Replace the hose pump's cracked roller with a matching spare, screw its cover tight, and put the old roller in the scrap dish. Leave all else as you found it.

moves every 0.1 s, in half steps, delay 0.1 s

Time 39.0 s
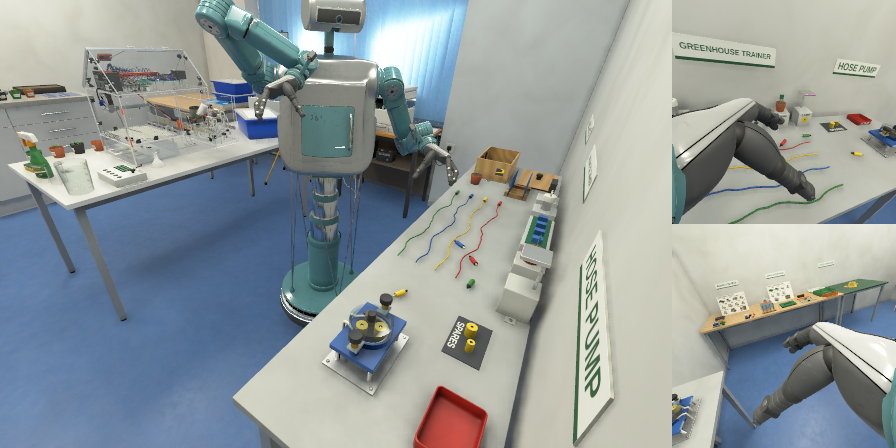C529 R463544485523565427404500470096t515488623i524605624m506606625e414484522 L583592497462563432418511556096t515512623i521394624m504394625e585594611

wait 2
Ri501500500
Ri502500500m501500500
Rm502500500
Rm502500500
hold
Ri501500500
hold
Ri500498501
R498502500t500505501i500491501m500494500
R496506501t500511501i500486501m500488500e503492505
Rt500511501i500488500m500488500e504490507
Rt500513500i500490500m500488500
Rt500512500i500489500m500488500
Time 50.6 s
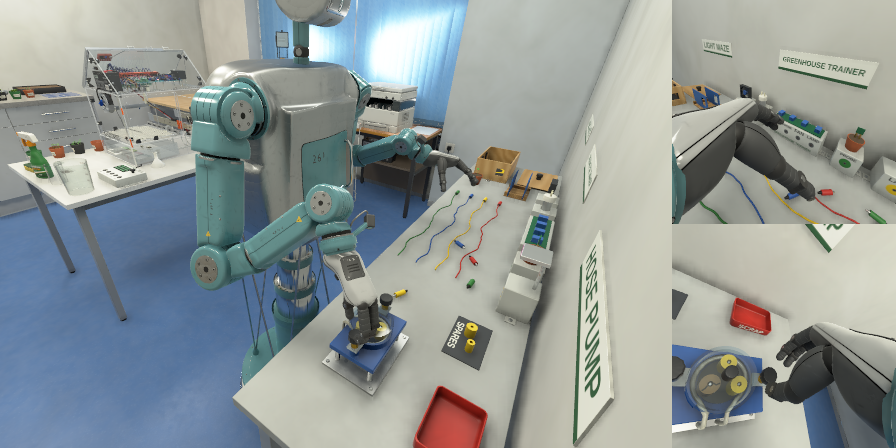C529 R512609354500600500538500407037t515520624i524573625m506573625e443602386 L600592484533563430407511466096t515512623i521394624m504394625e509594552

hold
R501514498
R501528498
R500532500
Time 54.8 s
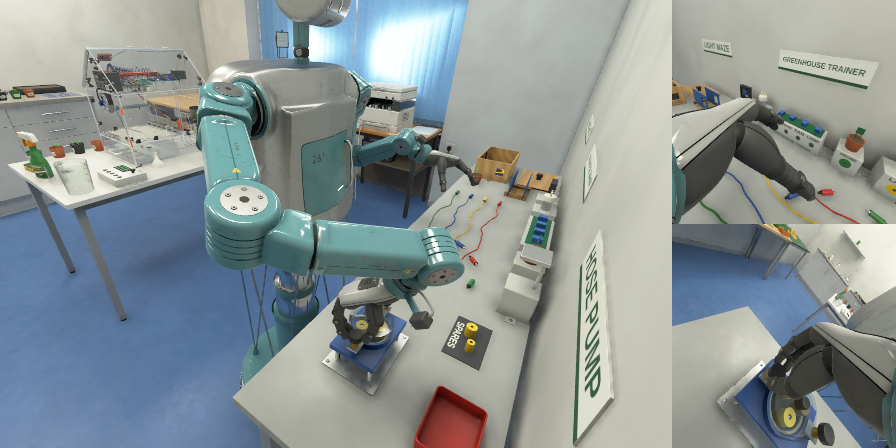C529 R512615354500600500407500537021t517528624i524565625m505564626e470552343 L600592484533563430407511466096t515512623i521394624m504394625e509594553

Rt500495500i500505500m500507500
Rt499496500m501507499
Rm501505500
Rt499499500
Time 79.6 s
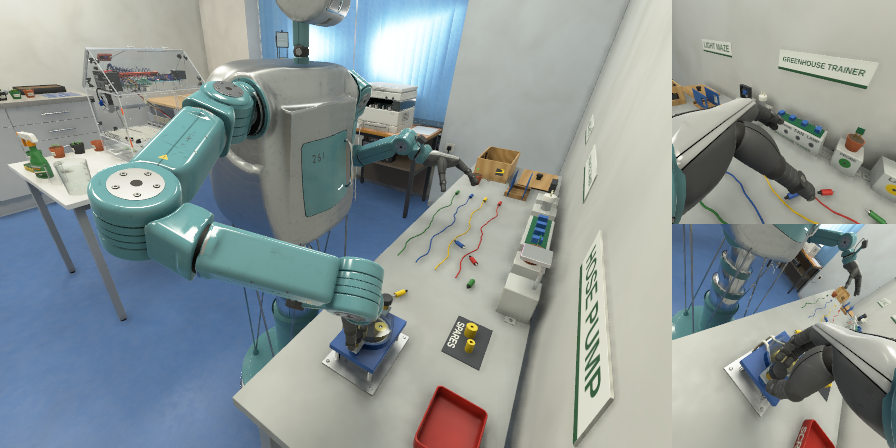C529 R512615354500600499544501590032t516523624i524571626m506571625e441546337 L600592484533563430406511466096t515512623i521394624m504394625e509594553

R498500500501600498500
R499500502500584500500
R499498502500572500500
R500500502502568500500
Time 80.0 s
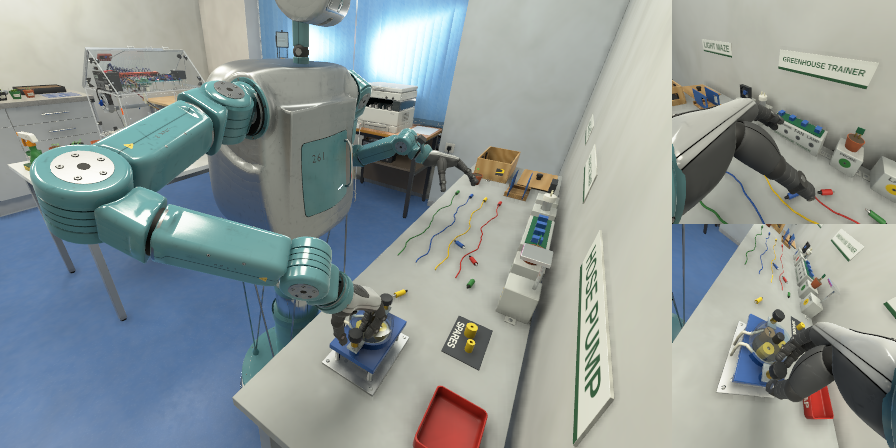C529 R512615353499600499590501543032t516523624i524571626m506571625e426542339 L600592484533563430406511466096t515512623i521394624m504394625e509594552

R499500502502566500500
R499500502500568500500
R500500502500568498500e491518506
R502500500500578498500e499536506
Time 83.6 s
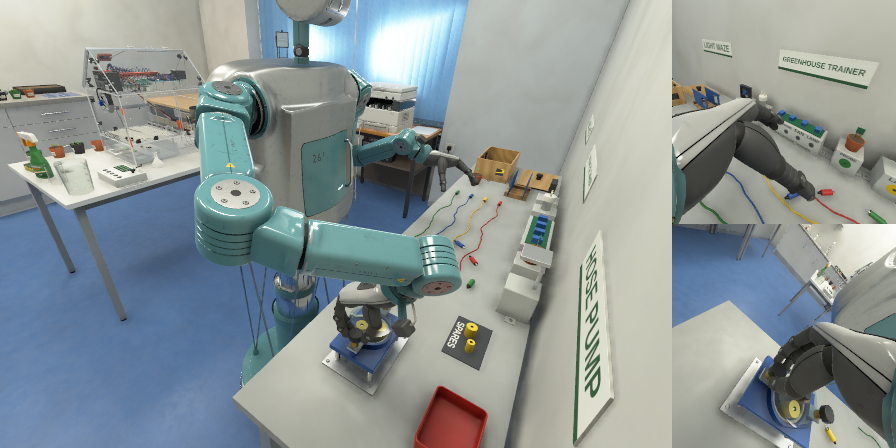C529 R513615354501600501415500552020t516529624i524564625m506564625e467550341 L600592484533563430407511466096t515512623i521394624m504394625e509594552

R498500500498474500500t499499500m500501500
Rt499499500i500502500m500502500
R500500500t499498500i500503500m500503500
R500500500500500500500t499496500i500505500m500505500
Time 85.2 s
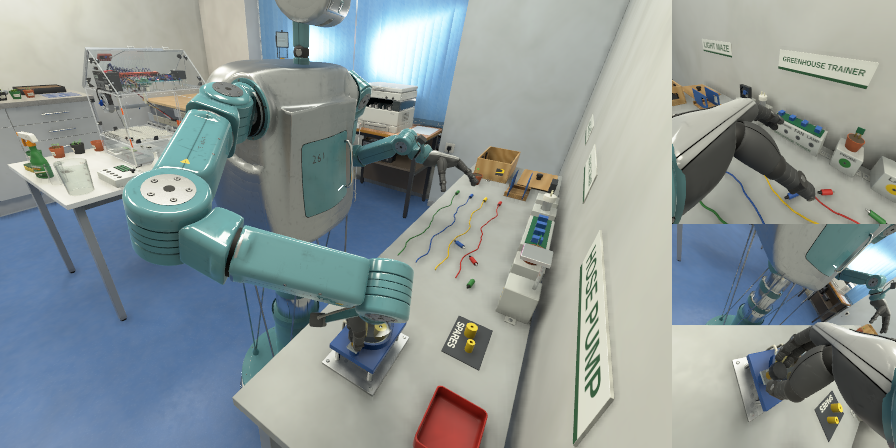C529 R512615353500600500509500600032t515523624i524570625m506570625e450547337 L600592484533563430406511466096t515512623i521394624m504394625e509594553

R498498500500610498500
R498500500501606498500
R498500500501598498500
R499500502500584500500
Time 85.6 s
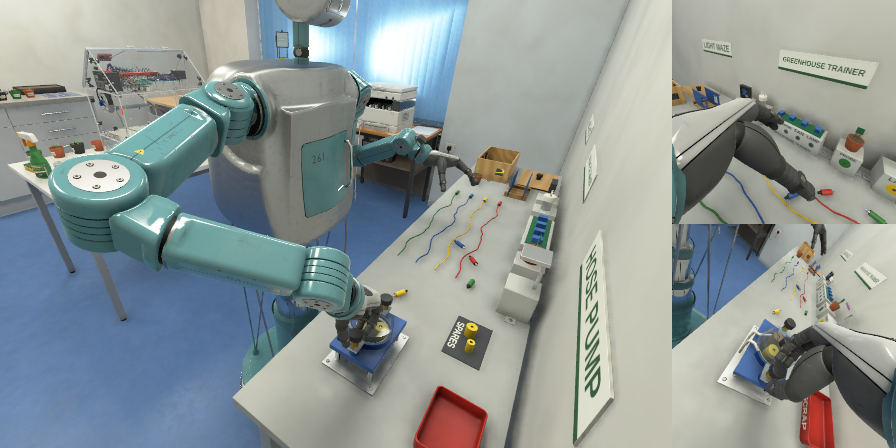C529 R512615353500600500576501565032t515523624i524570625m506570625e431544338 L600592484533563430406511466096t515512623i521394624m504394625e509594553

R499500504500572500500
R500500502501568498500
R499500502501566498500
R499500502502566500500
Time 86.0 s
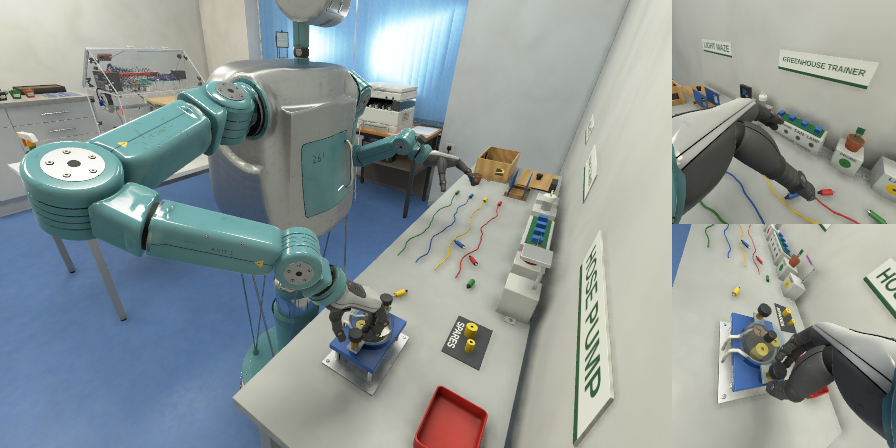C529 R512615354500600500598500517032t515523624i524570625m506570625e422541340 L600592484533563430407511466096t515512623i521394624m504394625e509594553

R500500502500568500500
R502500500500580500500e509532504
R502498500500596500500t500501500
R501498498500608498500t500505500i499495500m500496500
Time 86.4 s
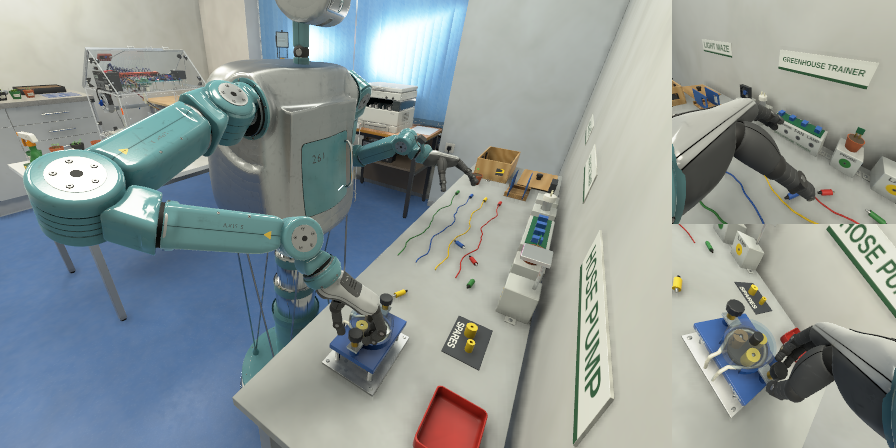C529 R512615354499600501594501465032t515523624i524570625m506570625e422544341 L600592484533563430407511466096t515512623i521394624m504394625e509594553

R503498497498612499500
R502500500498594500500t500505500i500495500m500496500
R500500502498566500500t500504500i500495500m500496500
R500500500500536500500t500504500i501500500m500496500
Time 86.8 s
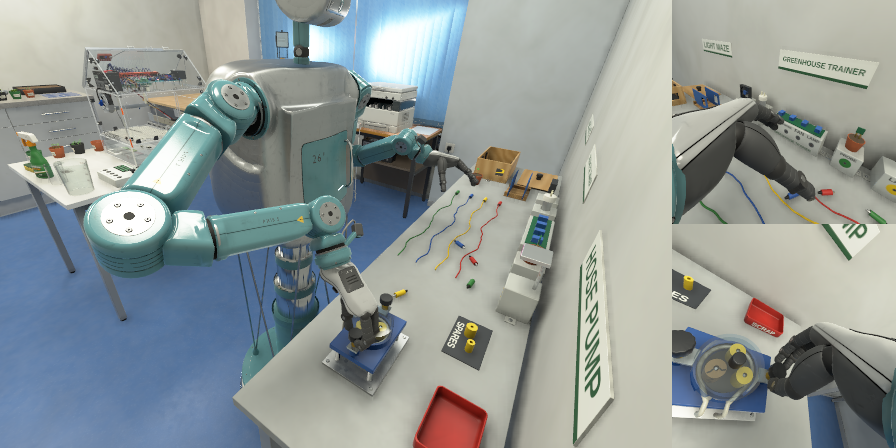C529 R512614354501600500548500412023t515528624i524566625m506566625e433557341 L600592484533563430407511466096t515512623i521394624m504394625e509594552

R500502500500514502500t501500500i500499500m500501500
R498502500500494502500t501506499i499496499m500498499
R500500500500476500500t501510497i498493498m500496498
R500500498500446500500t501511497
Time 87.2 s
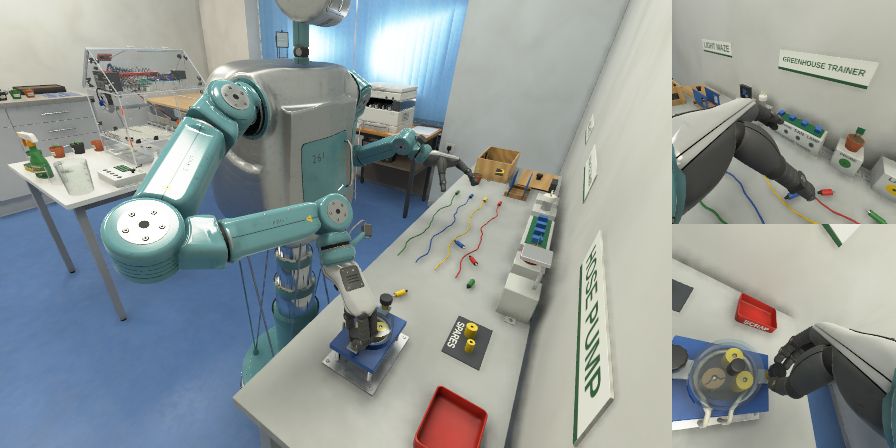C529 R512614354500600500543500410021t515529624i524565626m507566625e437560342 L600592484533563430407511466096t515512623i521394624m504394625e509594552

R498502499500414500500i499493498m500495498
R498500500500394500500t501512497
R498502500500390500500t500513496i499492498m500495498
R498500500500398500500t500515496i499491498m499493498e465448500
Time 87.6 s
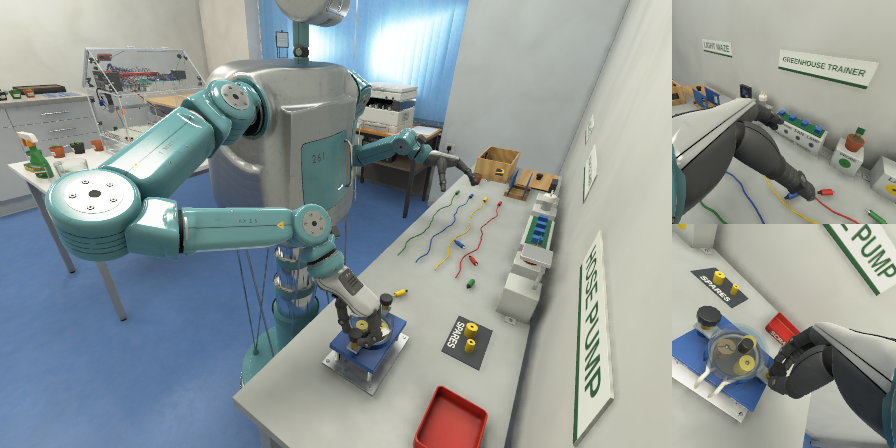C529 R512615354499600500587500451020t516530624i524565625m507565624e425550341 L600592484533563430407511466096t515512623i521394624m504394625e509594553

R498500499500414500500
R500500498502426500500t501514496
R500500498502430500500
R500502498500430500500
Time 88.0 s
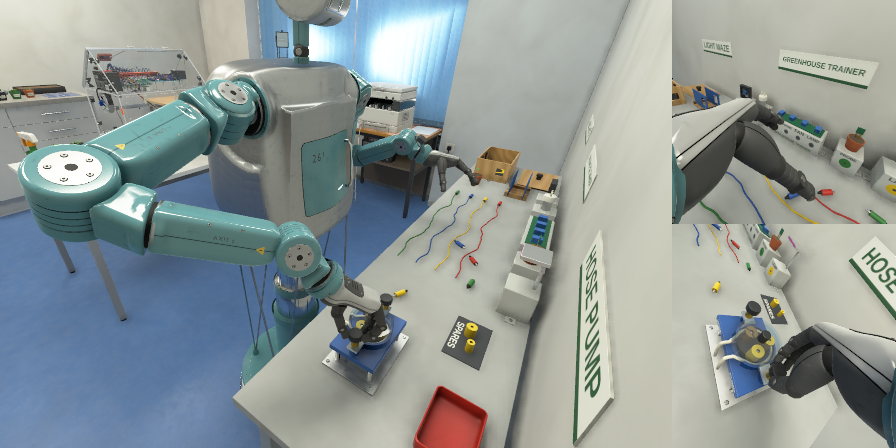C529 R512614354499600500600501509019t515531624i524565626m506565625e421542341 L600592484533563430407511466096t515512623i521394624m504394625e509594552

R500502498500428500500
R500500498500424500500
R500500500500410500500
R500500500500394500500
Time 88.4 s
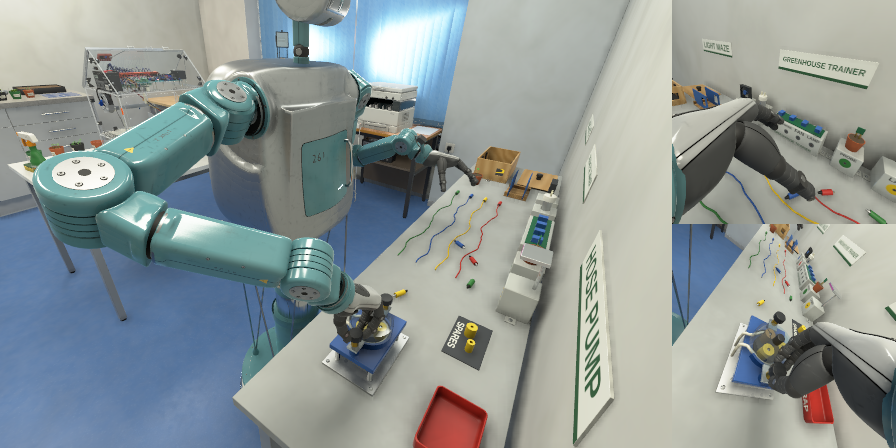C529 R512614354500600500581500559019t516531624i524565626m506565625e425544340 L600592484533563430407511466096t515512623i521394624m504394625e509594552

R500500500500386500500e590526490
R500500502500386500500
R500500502498386500500
R500500502498386500500e598510507
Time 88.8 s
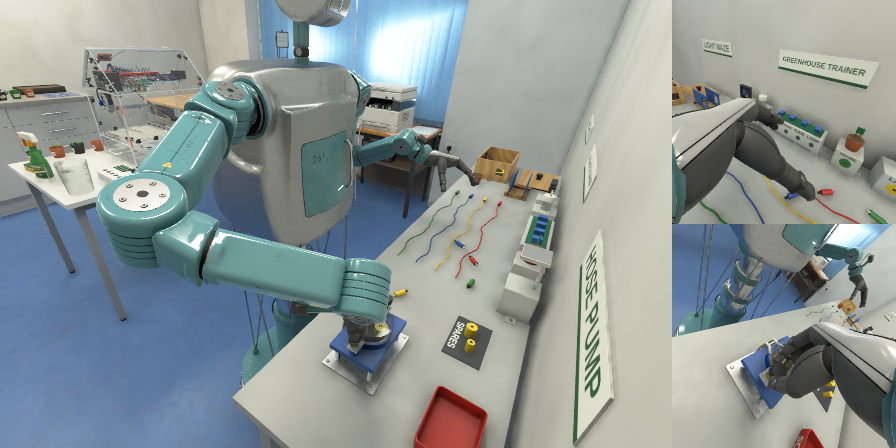C529 R512614354500600500514499599019t515530624i524564626m506564625e442549338 L600592484533563430407511466096t515512623i521394624m504394625e509594552

R500500500498386500500
R500498500498386500500e585494512
R500498500498388500500
R500498502498394500500e561482512
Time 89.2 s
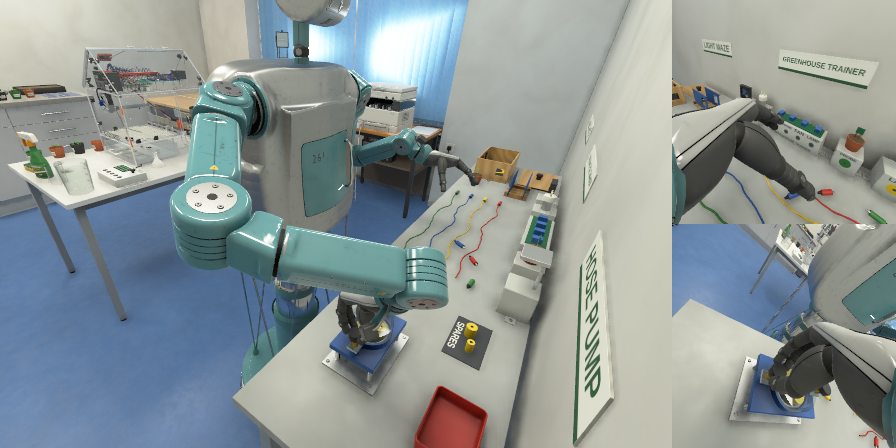C529 R512614354501600501438500578019t515530624i524564626m506564625e461550340 L600592484533563430407511466096t515512623i521394624m504394625e509594552

R500498502498420500500e543476506
R500498500498448500500t500514496i498491497
R500498498500476500500
R500498500500492500500t499510497i498493498m501496499
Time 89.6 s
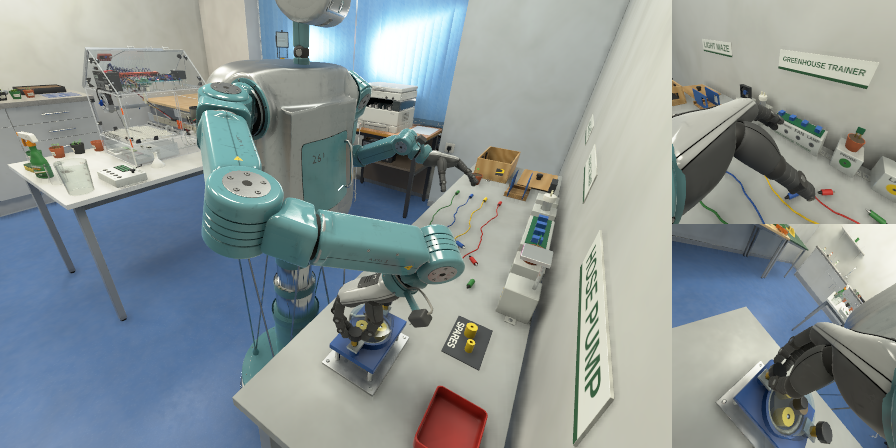C529 R512614354500600500407500537019t515530624i524564625m506564625e470547341 L600592484533563430407511466096t515512623i521394624m504394625e509594553

Rt500510497i499494498
hold
hold
R500496500500512500500
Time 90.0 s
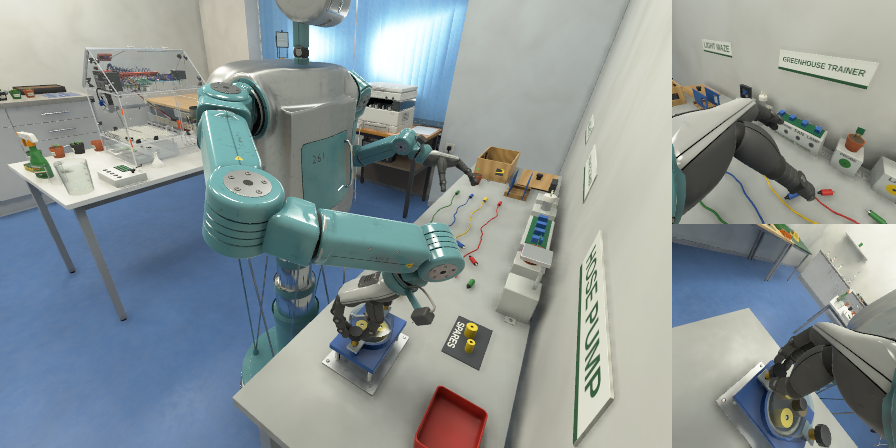C529 R512613354500600500407500536020t514529624i524564625m507565625e471547341 L600592484533563430407511466096t515512623i521394624m504394625e509594553

R500486500500528500500
R498476499500546500500
R497472497500562500500
R494484491500570500500t502511497
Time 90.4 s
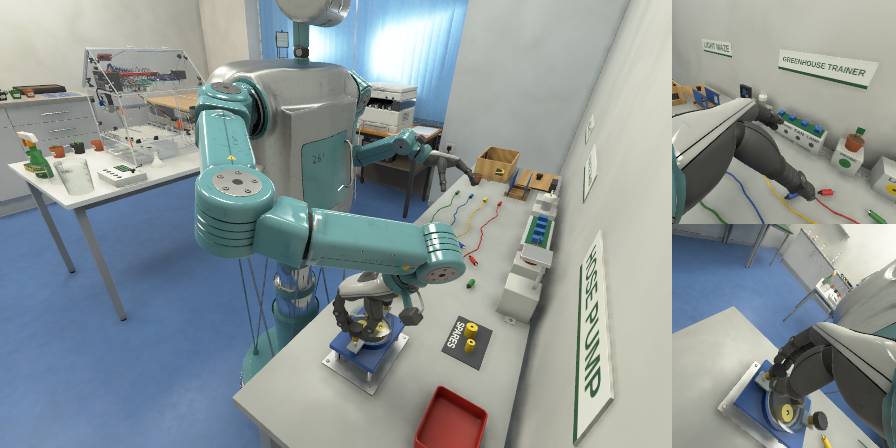C529 R512610354500600500418500557020t514529624i524564625m507565625e468546340 L600592484533563430407511466096t515512623i521394624m504394625e509594553

R490502484500574500500e450496488
R485518479500574500500e444498489
R484526477502574500500
R482530476502574500500t502510497
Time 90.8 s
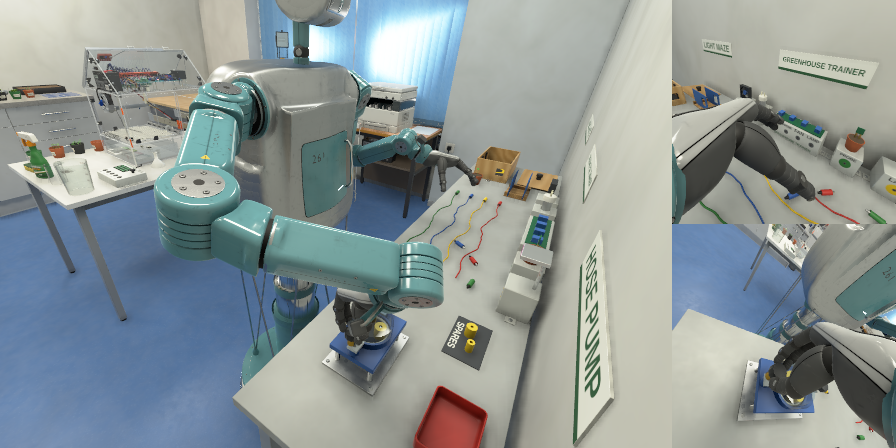C529 R510611350500600500459500591020t514529624i524564625m507565625e458546338 L600592484533563430406511466096t515512623i521394624m504394625e509594553

R482530476500574498500
R482532476500574498500
R482530476500574500500t502511497m500495498
R482530476500574500500t502513497i498493498
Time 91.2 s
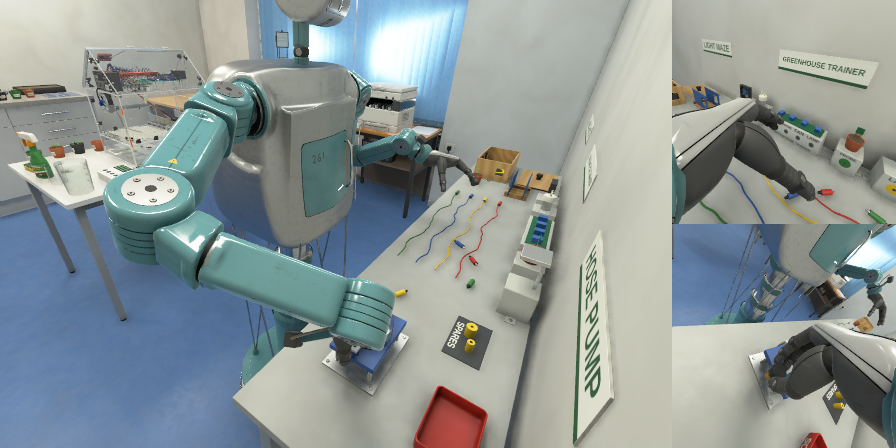C529 R506618345500600500512500599020t515529624i524564625m507565625e445547337 L600592484533563430406511466096t515512623i521394624m504394625e509594553

R484530475500572498500t502515496i498492498m499494497e437488505
R484532475500572498500
R484532475500574500500
R486534483500574500500m500494498
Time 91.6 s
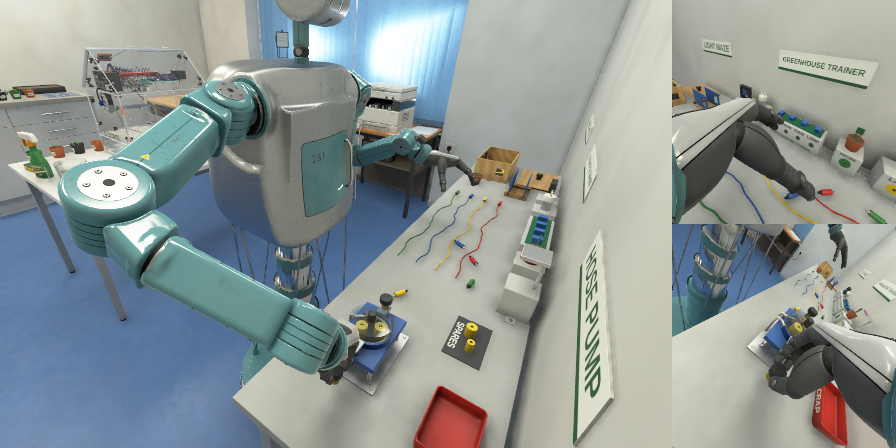C529 R503624340500600500561500579019t515530624i524564625m506564625e432546339 L600592484533563430406511466096t515512623i521394624m504394625e509594553

R491536488500572498500
R494532493500562498500
R497526497500550500500
R500522498500534500500
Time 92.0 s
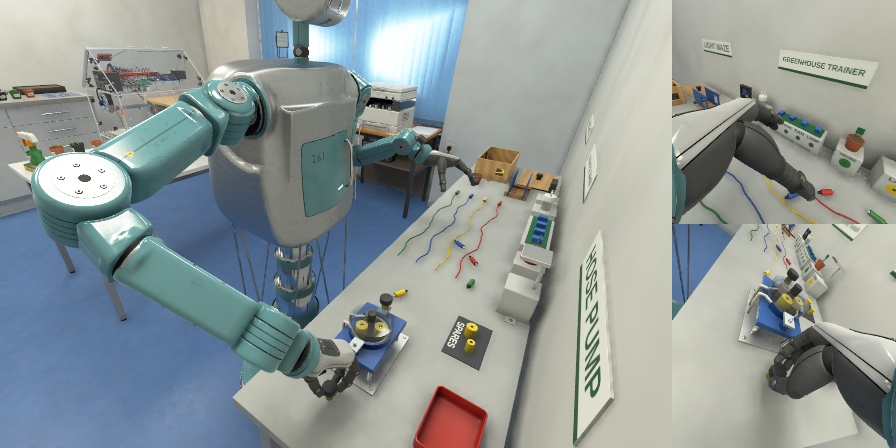C529 R501631338500600500591500542019t515530624i524564626m506564625e423544341 L600592484533563430407511466096t515512623i521394624m504394625e509594552

R502520500500522498500t501509498i499494498m500496499
R502514501500512498500t501504499i500497499m500498499
R500506502t500500499i500501500m500500499
R500502500t500499500m500501500
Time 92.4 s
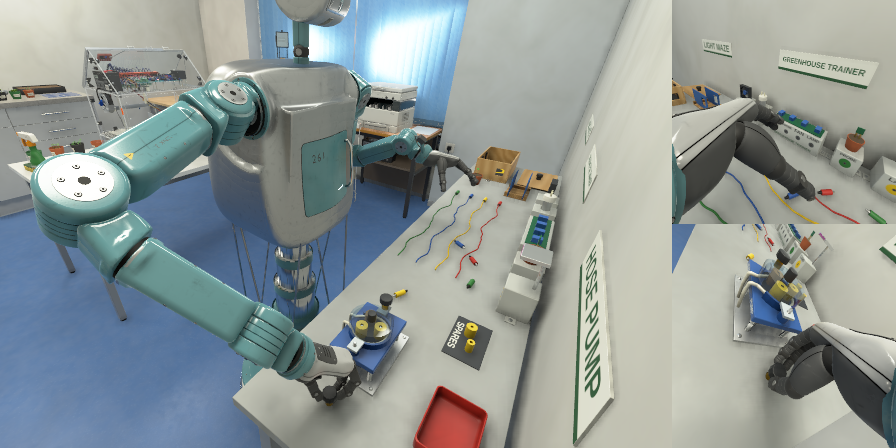C529 R501635338501600500596499528020t515529624i524564625m506565625e422545341 L600592484533563430407511466096t515512623i521394624m504394625e509594552

Rt500499500i500502500m500502500
Rt500498500i500502500m500502500
Rt500497500i500504500m500504500
Rt500494500i500506500m500506500
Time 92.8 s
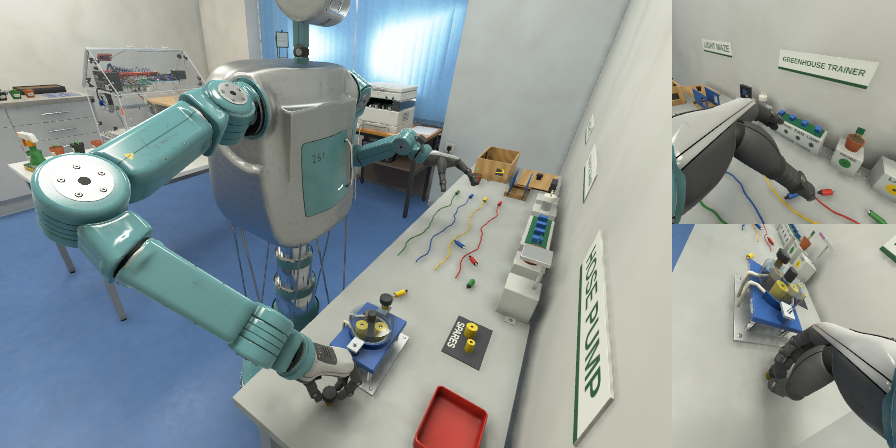C529 R501635338501600500596500528025t515527624i524567626m506567625e422545341 L600592484533563430407511466096t515512623i521394624m504394625e509594552

hold
hold
R500480500500512500500m500501501
R500456502500524502500t500499501i500501500m500501501
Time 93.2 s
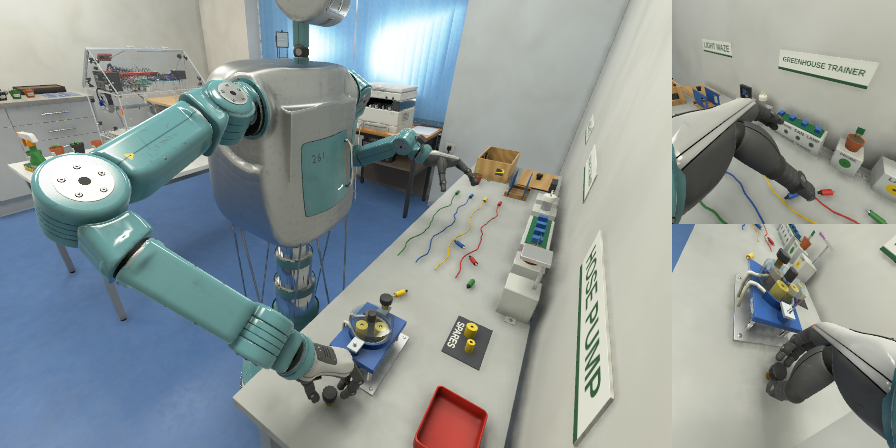C529 R501635338500600500596500528035t515522624i524572626m506572625e422545341 L600592484533563430407511466096t515512623i521394624m504394625e509594552

R504440507500534500500t500499500
R507434513500540500500
R514436523502542500500
R525444535502542500500
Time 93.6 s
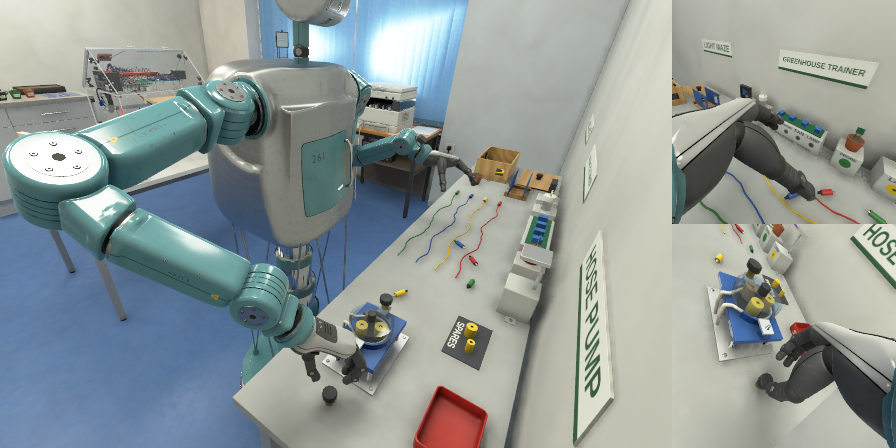C529 R502622340500600500600500503037t514521624i524573626m506573626e416539342 L600592484533563430407511466096t515512623i521394624m504394625e509594552

R533450543500542500500
R540454554500546500500
R550458568500554500500e553522481
R559462582500562500500e595538475
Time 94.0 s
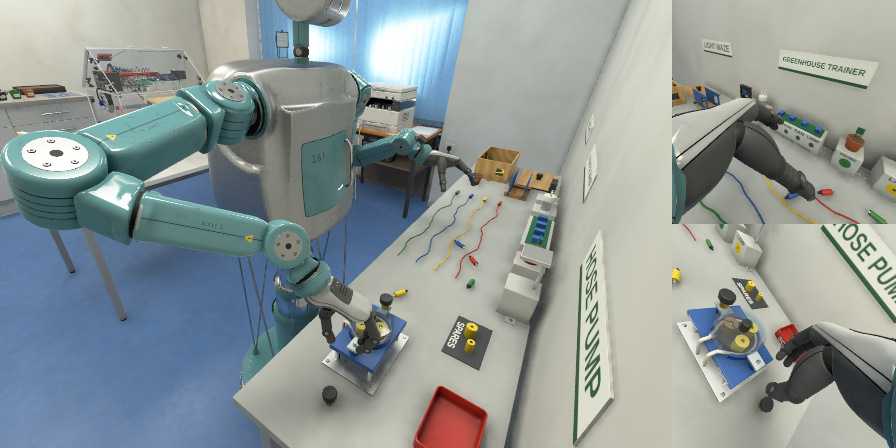C529 R509612350499600500596501472037t514521624i524573626m506573626e417539342 L600592484533563430407511466096t515512623i521394624m504394625e509594552

R565468589500566500500
R566478593500566500500
R566488593500568500500
R557502583500566500500e674570540
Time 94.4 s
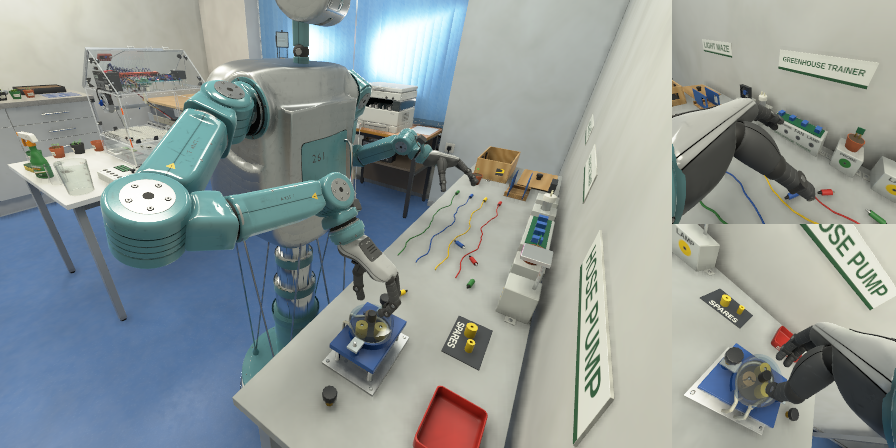C529 R522606369500600500573500432037t514521624i524573626m506573626e442549338 L600592484533563430407511466096t515512623i521394624m504394625e509594552

R539528558498560500500
R520546532498548500500
R505548513500530500500
R500536502500514500500
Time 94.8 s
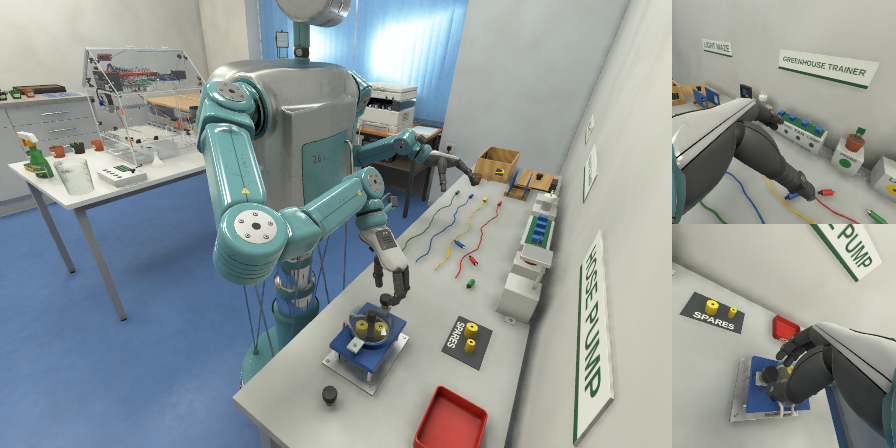C529 R530612379501600500542500409037t514521624i524573626m506573626e470563347 L600592484533563430407511466096t515512623i521394624m504394625e509594552

R500520498
hold
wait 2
Rt501504501i500495500m500495500
R500500500500502500500i500494500
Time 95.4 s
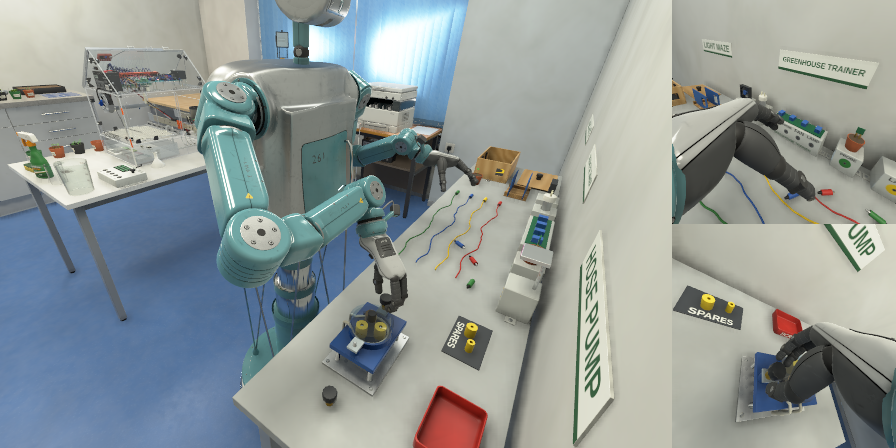C529 R530615379500600500538500408037t514521624i524573626m506573626e471566349 L600592484533563430407511466096t515512623i521394624m504394625e509594553

Rt500505500i500494500m500494500
Rt500506500i500494500m500494500
Rt500506500i500494500m500494500
Rt500505500i500499500m500494500
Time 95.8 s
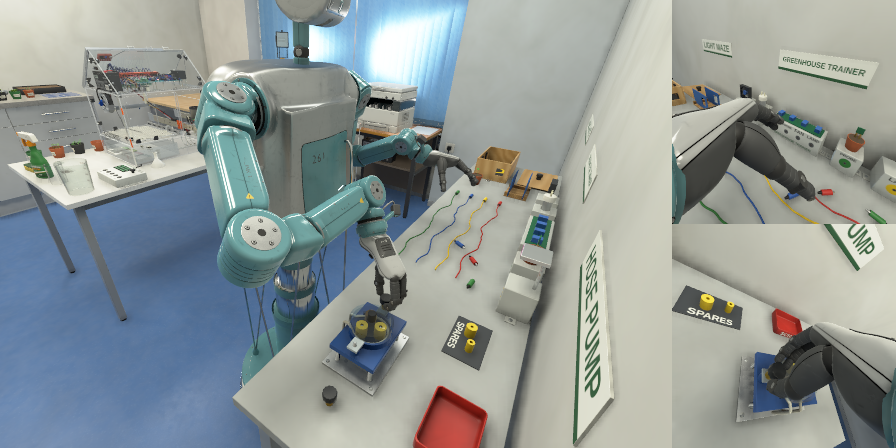C529 R530615379500600500538500407026t515526625i524567626m506566626e471566349 L600592484533563430407511466096t515512623i521394624m504394625e509594553

R500500500t500501499i499497499m500499499
R500500500500496502500t501510497i499493498m500495497
R500500500500484500500t502519494i498488497m500491496
R500500500500464500500t502523492i498487496m500489495
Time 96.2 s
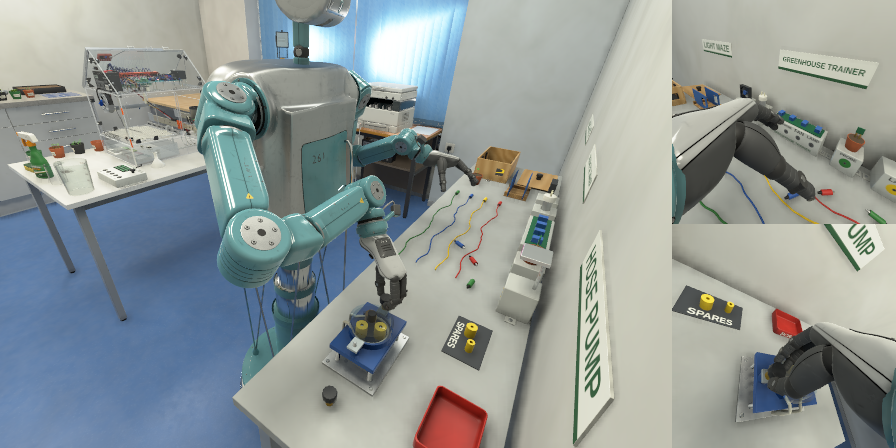C529 R530615379500600500539500408021t515528624i524565626m506564625e471566349 L600592484533563430407511466096t515512623i521394624m504394625e509594553

R500500500500432500500m500490496e450458465
R500500500500404500500t502523492i498487496m500489496
R500500500502390500500
R500500500502388500500t502525491i498486495m499488495
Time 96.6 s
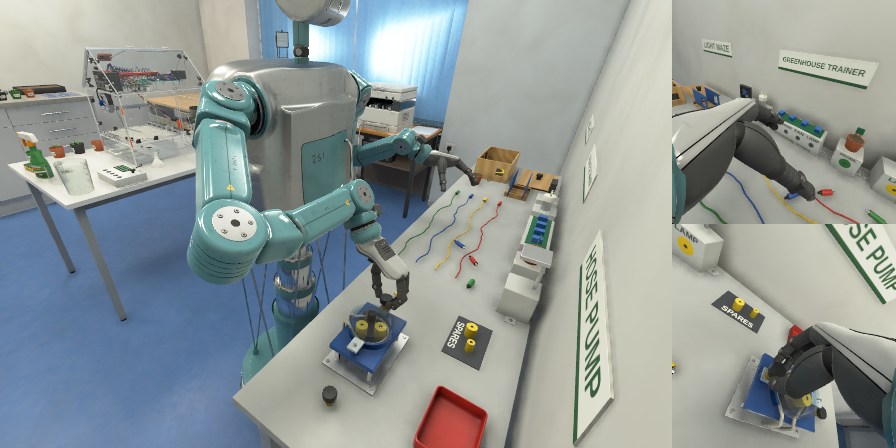C529 R530616379500600499575500434018t515530624i524564626m506563625e461559343 L600592484533563430406511466096t515512623i521394624m504394625e509594552

R498500500500392502500e439440476
R499500502500396502500
R498500500502408500500e493440487
R498500500502424500500
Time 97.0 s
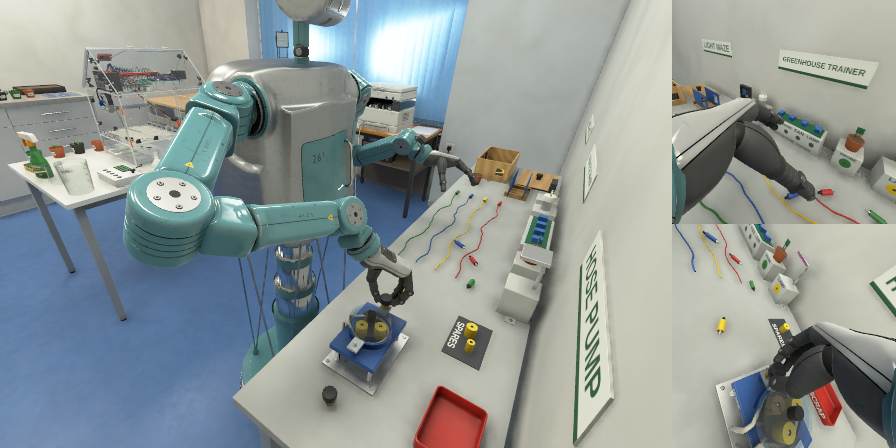C529 R530615379499600499600501506018t515530624i525564625m506563625e448547337 L600592484533563430407511466096t515512623i521394624m504394625e509594552

R498500500502434500500
R498500500500436502500
R500500498500436502500
R500500500499436502500e526514504
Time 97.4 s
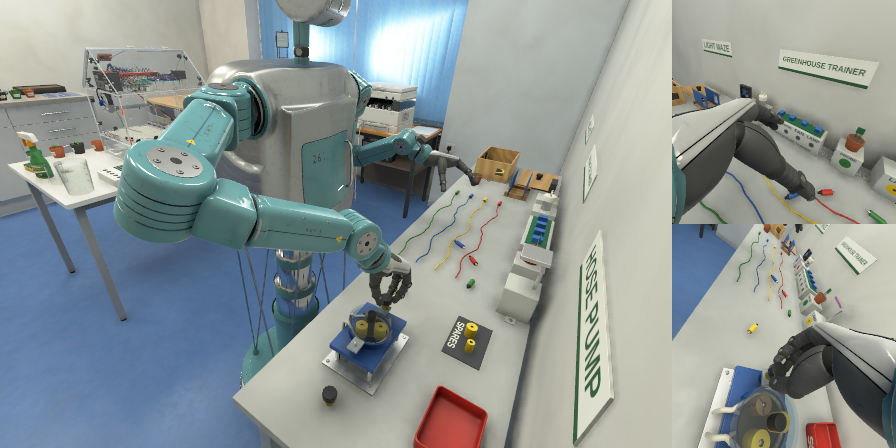C529 R530615379500600500584500554018t514530624i525564625m506563625e452537336 L600592484533563430407511466096t515512623i521394624m504394625e509594552

R498500500500434500500e520540507
R498500500500418502500e536548512
R498500500500400502500
R498500500500388502500
